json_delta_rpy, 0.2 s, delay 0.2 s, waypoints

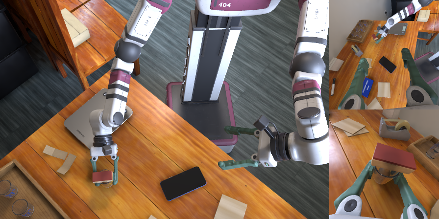R 533 -441 795, 88 4 -47, 5 -100 1, 41. L 539 -85 1093, -23 -78 -58, -96 29 0, 84. Camera 810 -270 1841, -46 3 -89, 5 100 1

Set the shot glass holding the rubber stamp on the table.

{"right": {"position": {"x": 0.9, "y": 0.8, "z": -1.2}, "rotation": {"roll": 0.0, "pitch": 0.0, "yaw": 0.1}, "grip": 0.74}, "left": {"position": {"x": -0.3, "y": 0.4, "z": 0.2}, "rotation": {"roll": -0.1, "pitch": 0.0, "yaw": -0.1}}}
